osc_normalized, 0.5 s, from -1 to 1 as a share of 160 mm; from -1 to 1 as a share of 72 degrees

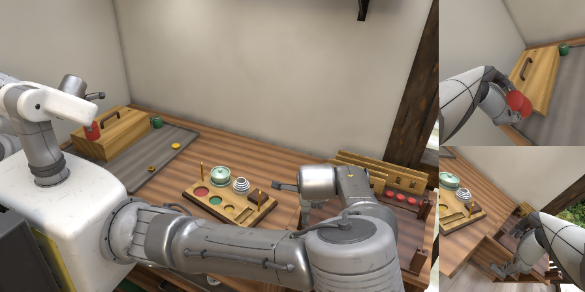R 446 -442 176, 0 0 -100, 100 9 0, 70, tips 12 8 134, 25 94 136, 6 94 135, -11 94 131. L 488 430 191, 2 2 -100, -64 -77 -2, 47, tips 13 -18 134, 26 -82 135, 7 -82 135, -11 -46 60. Base. Camera -247 -572 866, 71 41 -57, 49 -87 -2

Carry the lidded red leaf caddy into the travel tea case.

[0.002, -0.005, -0.003, 0.000, 0.000, 0.000, -0.35, 0.000, 0.000, 0.000, 0.000, 0.000, 0.000, 0.000, 0.000, 0.000, 0.000, 0.000, 0.000, 0.160, -0.653, -0.074, 0.001, 0.000, 0.057, 0.38, 0.000, 0.000, 0.000, 0.000, 0.000, 0.000, 0.000, 0.000, 0.000, 0.000, 0.000, 0.000, 0.000, 0.000, 0.000]
